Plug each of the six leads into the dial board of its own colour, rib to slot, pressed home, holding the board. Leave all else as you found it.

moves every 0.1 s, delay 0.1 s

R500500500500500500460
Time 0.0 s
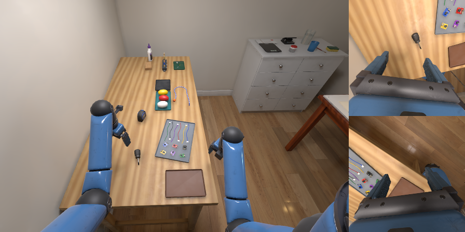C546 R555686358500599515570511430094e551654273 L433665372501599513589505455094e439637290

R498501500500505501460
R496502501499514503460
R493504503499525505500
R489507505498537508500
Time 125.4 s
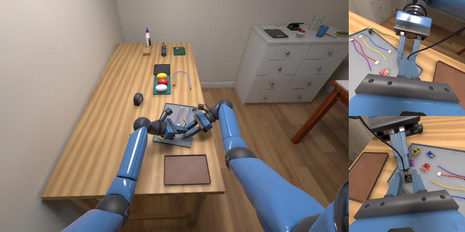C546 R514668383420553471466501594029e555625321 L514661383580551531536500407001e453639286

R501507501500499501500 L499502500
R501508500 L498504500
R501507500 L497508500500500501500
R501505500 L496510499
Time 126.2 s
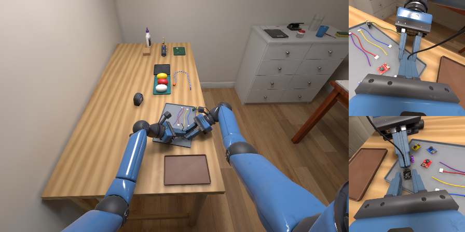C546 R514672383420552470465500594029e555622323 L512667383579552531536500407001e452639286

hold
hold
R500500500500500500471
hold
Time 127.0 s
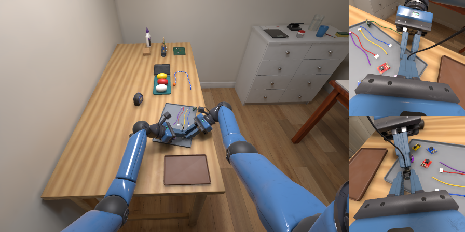C546 R514672383420552470465500594021e555622324 L511667383579552531536500407001e452639286

hold
hold
L500500500499503501500
L500501501499505500500
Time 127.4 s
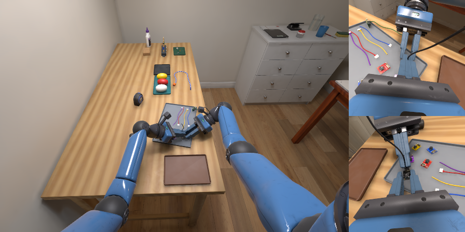C546 R514672383420552470465500594020e555622324 L511667383579553530536500407001e452639286

L500502501
L500502500
L500502500
L500502500
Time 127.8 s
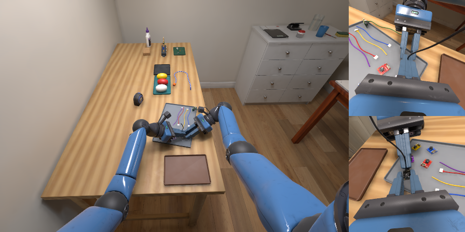C546 R514672383420552470465500594020e555622324 L512668383581552527532500405001e452638288

L500502500
hold
hold
L499499499
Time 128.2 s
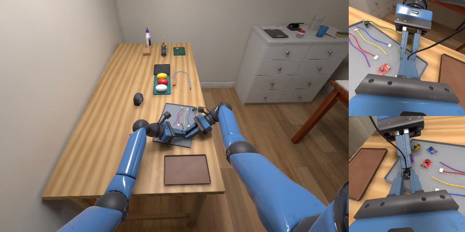C546 R514672383420552470465500594020e555622324 L512668383581552527532500405001e452638288

L499498499
L500498500
hold
L500500500
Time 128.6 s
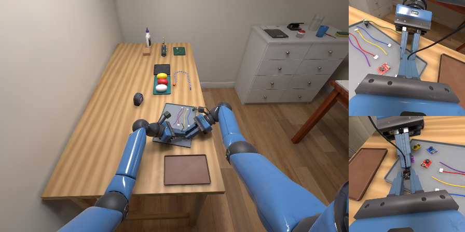C546 R514672383420552470465500594020e555622324 L511668383581553527532500405001e452638288

hold
L500500500
hold
hold
L501500500500501500500
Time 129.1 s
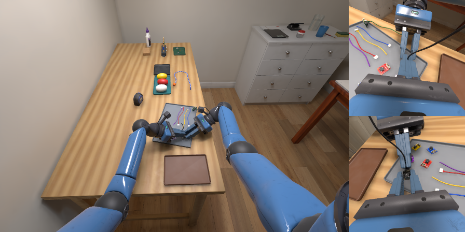C546 R514672383420552470465500594020e555622324 L511668383581553527532500405001e452638288

L501500500500502500500
L500500500500502500500
L500501500
L500502500
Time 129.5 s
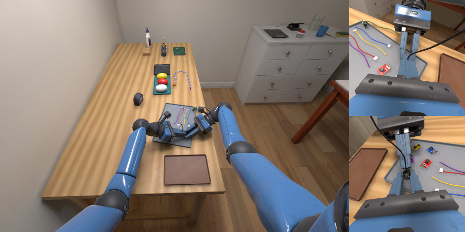C546 R514672383420552470465500594020e555622324 L512668383581553525530500405001e452637289

hold
L500502500
hold
hold
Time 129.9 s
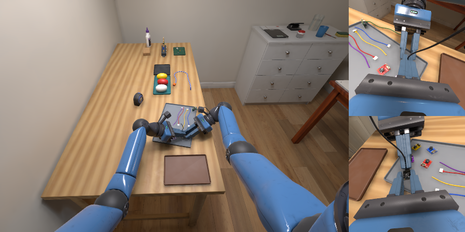C546 R514672383420552470465500594020e555622324 L512668383581552525530500405001e452637289

L499502499
L499503499
L499504499
L499505499
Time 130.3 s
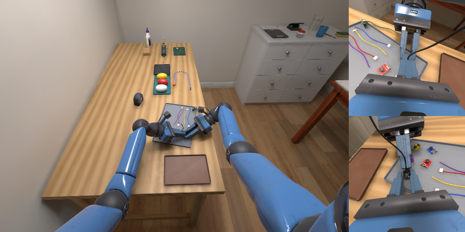C546 R514672383420552470465500594020e555622324 L512668383581552525530500405001e452637289

L499505499499500501500
L500505499
hold
hold
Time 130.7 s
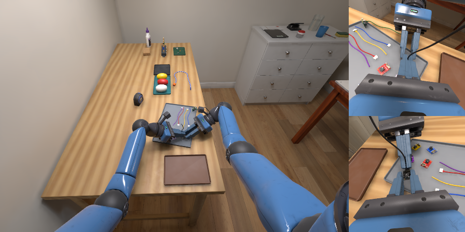C546 R514672383420552470465500594020e555622324 L511669383581552525530500405001e452637289

L500505499
L500506499
L501508499
L501509499
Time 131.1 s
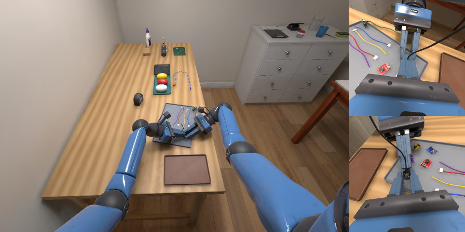C546 R514672383420552470465500594020e555622324 L511669383582552526530500405001e452637289

L500510499
L500510498
L499511498
hold
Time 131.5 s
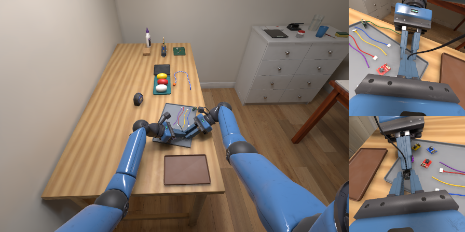C546 R514672384420552470465500594020e555622324 L512669384582551526530500405001e452637290

hold
hold
hold
hold
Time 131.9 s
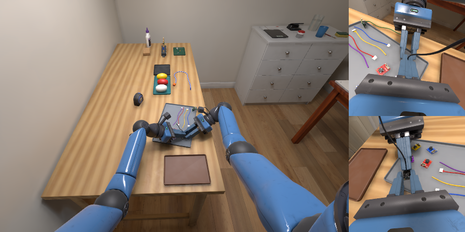C546 R514672384420552470465500594020e555622324 L512669384582551526530500405001e452637290

hold
hold
hold
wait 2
L498505498
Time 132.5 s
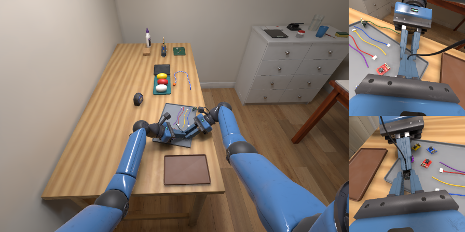C546 R514672384420552470465500594020e555622324 L512670384582551526530500405001e452637290

L498502499
L498500499
L499499499
L500498500
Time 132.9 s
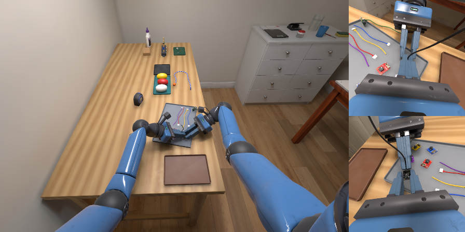C546 R514672383420551469465500594020e555622324 L511669383581553525530499405001e452637289

L500499500
R500500500 L500502500
L500504499
L499505499
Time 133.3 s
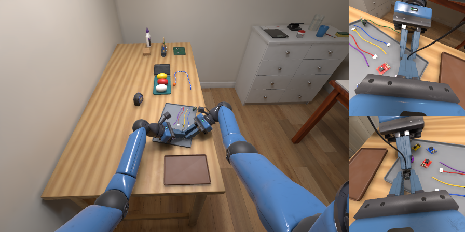C546 R514672383420552470465500594020e555622324 L511669383581553525530500405001e452637289

L499508499
L500509499
L500510498
hold
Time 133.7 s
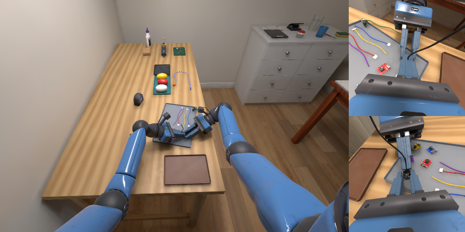C546 R514672384420552470465500594020e555622324 L511670384582552526530500405001e452637290

hold
hold
hold
hold
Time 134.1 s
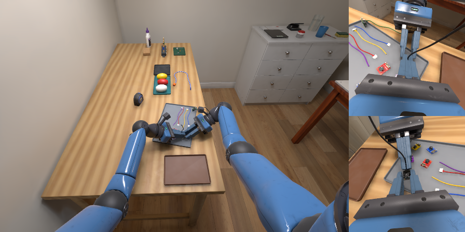C546 R514672384420552470465500594020e555622324 L511670383582551526530500405001e452637289

hold
L500511498
L500513498
hold
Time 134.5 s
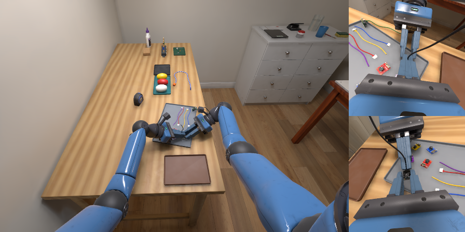C546 R514672384420552470465500594020e555622324 L511670384582551526530500405001e452637289

hold
hold
hold
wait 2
L500509498
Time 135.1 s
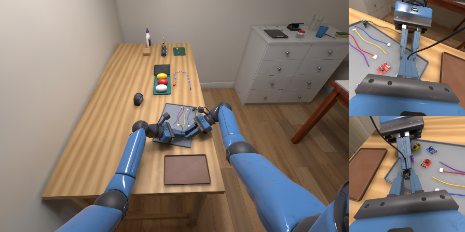C546 R514672384420552470465500594020e555622324 L511670384582551526530500405001e452637290

L500505499
L501502500
L502499500
L501498500
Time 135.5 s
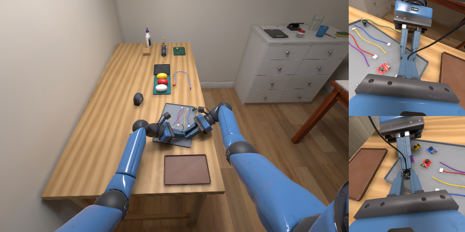C546 R514672383420551470465500594020e555622324 L511669383581553525530500405001e452637289

L501497500
L500498500
hold
hold
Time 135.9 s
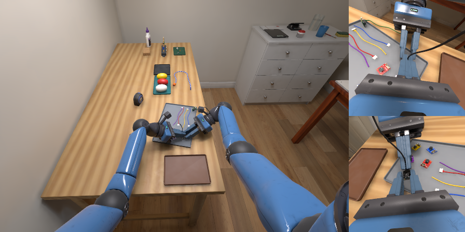C546 R514672383420552470465500594020e555622324 L512669383581553525530499405001e452637289

hold
L500498500
L500497500
hold
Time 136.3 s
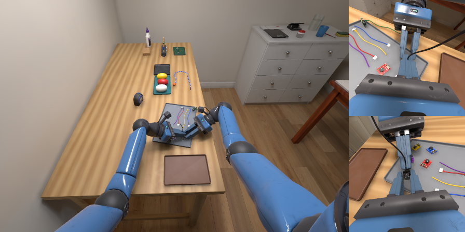C546 R514672383420551470465500594020e555622324 L512669383581553525530499405001e452637289

hold
hold
L500501500
L500503499
hold
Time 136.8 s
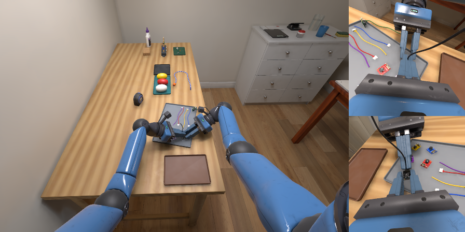C546 R514672383420551470465500594020e555622324 L512669383581553525530499405001e452637289

L500501500500500500516
hold
hold
hold
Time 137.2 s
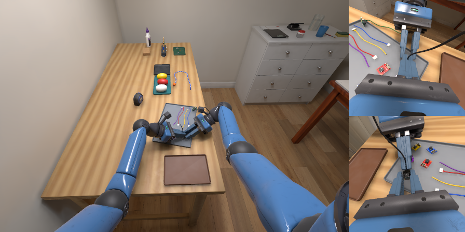C546 R514672383420552470465500594020e555622324 L512669383581553525530499405001e452637289

hold
hold
hold
L500501499
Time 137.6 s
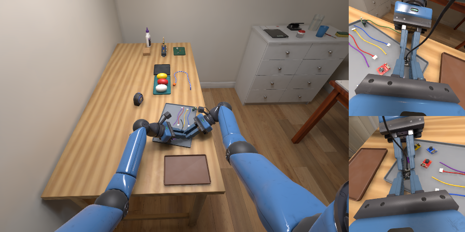C546 R514672383420552470465500594020e555622324 L512669383581553525530499405017e452637289

L500502499
L500502500
hold
hold
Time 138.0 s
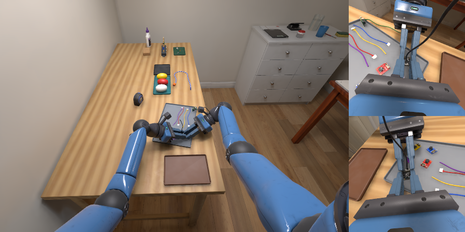C546 R514672383420552470465500594020e555622324 L512670383581553525530499405017e452637289

L500500500500500500483
hold
hold
hold
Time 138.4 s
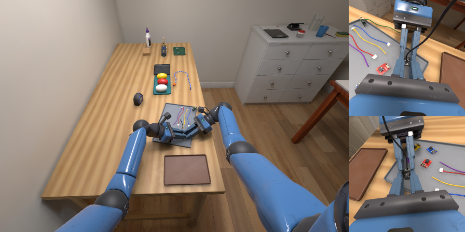C546 R514672383420552470465500594020e555622324 L512670383581553525530499405017e452637289

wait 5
L500499500
L500498500
hold
hold
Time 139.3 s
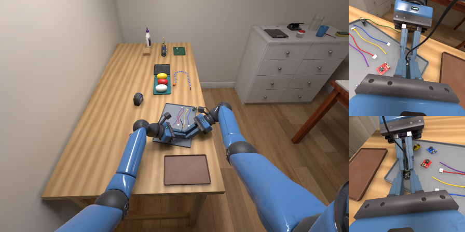C546 R514672383420551470465500594020e555622324 L512670383581553525530499405011e452637289

L500498500
hold
hold
L500500499
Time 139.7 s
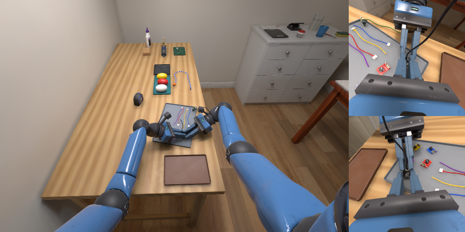C546 R514672383420551470465500594020e555622324 L512670383581553525530499405011e452637289

L500501499500500500515
hold
hold
hold
L500500500
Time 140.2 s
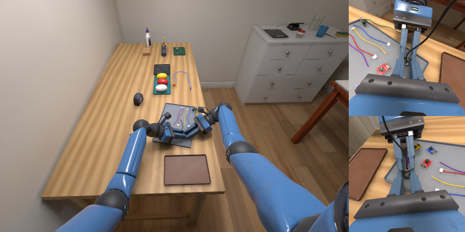C546 R514672383420552470465500594020e555622324 L512670383581553525530500405025e452637289

hold
hold
L499498500
L497496499
L492493498
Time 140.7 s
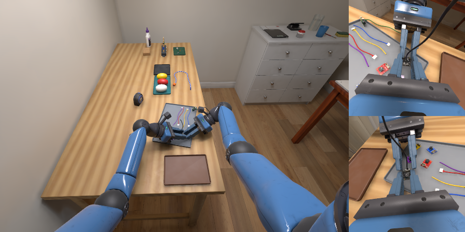C546 R514672383420552470465500594020e555622324 L511669383581553525530499405026e452637289

R500499500 L487491496
R499496501500501500500 L481491494
R498493504500503500500 L477491493
R496491514500508500500 L478494493
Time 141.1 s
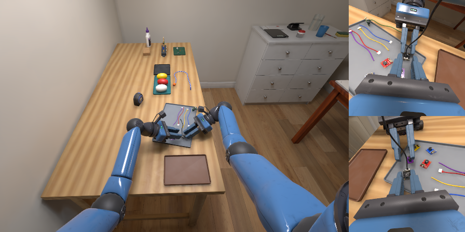C546 R514671384420552471466500594020e555622323 L504666381581553525530500405026e450639287

R493492525500514500500 L483497493
R490495536500521500500 L491499496
R488498545500526500500
R488500549500529500500
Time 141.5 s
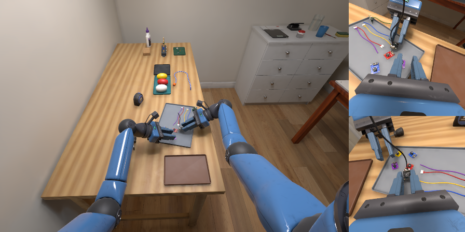C546 R510669396415552491490501600020e555622323 L498664379581553525530500405026e447641285

R488500550500529500500
R488499550501529500500
R488499549501529500500
R489501547500528500500
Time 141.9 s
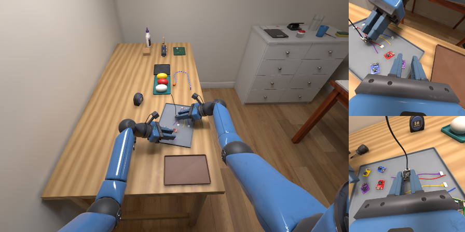C546 R505669418419552527533501595020e552622324 L498664379581553525530499405026e447641285

R490502542500525500500
R494505530501518500500
R497508517501511499500
R499508507
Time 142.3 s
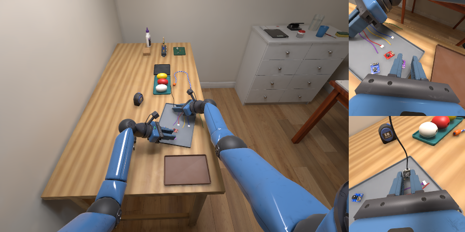C546 R502670434431551551560501580020e546618327 L499664379581553525530499405026e447641285

R500505502
hold
hold
hold
